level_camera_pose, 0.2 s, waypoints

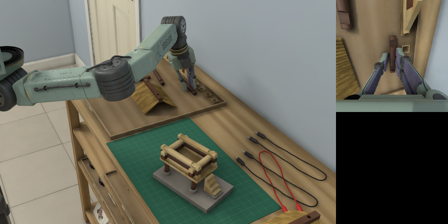R 84 752 1291, 24 96 10, 88 -26 38, 18. Base. Camera 779, 1 56 83, 100 -1 0
R521688573524596510588474538018 B500500500

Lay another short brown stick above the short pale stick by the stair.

R522688573507600503592493540018
